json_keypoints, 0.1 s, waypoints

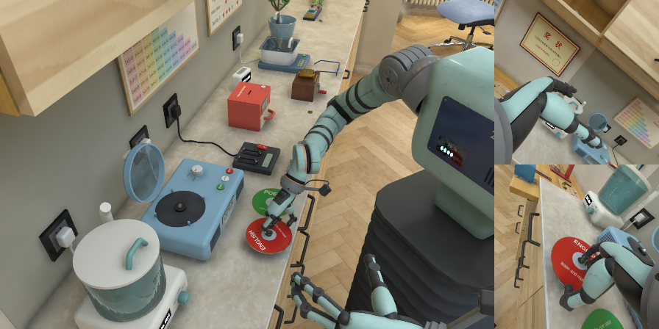R 338 -238 29, -2 16 -99, 100 7 0, 30, tips 14 10 91, 13 69 92, 5 38 53. L 489 118 403, -16 -98 -6, -99 16 0, 81, tips 13 10 103, 18 -89 104, 3 -89 105. Camera 711 322 812, -34 -69 -64, -89 45 -1
{"right": {"points": [339.7, -257.2, 147.7, 312.7, -240.1, 29.4, 362.9, -236.6, 29.1], "thumb": [13.5, 10.4, 91.5], "index": [12.9, 68.9, 91.8], "middle": [5.2, 37.8, 52.5]}, "left": {"points": [508.8, 235.7, 411.0, 439.7, 125.7, 403.5, 538.9, 109.3, 403.2], "thumb": [12.7, 10.2, 103.3], "index": [17.8, -89.0, 104.3], "middle": [3.4, -89.4, 105.3]}}

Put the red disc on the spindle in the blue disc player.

{"right": {"points": [343.5, -261.1, 173.7, 326.6, -240.9, 55.3, 361.7, -243.3, 55.1], "thumb": [12.8, 14.7, 90.9], "index": [13.9, 61.6, 90.5], "middle": [5.2, 37.8, 52.4]}, "left": {"points": [509.2, 235.8, 410.5, 440.0, 125.8, 403.0, 539.3, 109.4, 402.8]}}
